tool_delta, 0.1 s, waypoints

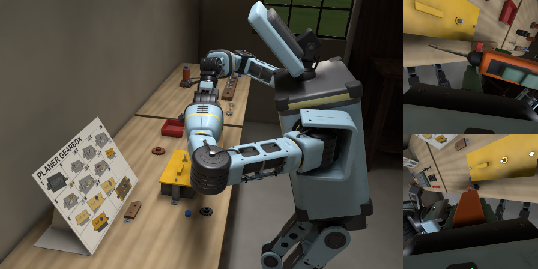R 29 531 1247, -11 77 -63, 12 64 76, 42. L 52 574 1201, 10 77 63, 14 -64 75, 0. Base. Camera 815, 2 44 90, 100 -4 0

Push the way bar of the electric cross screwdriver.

R500499499500500500490 L489499494500500500500 B500500500
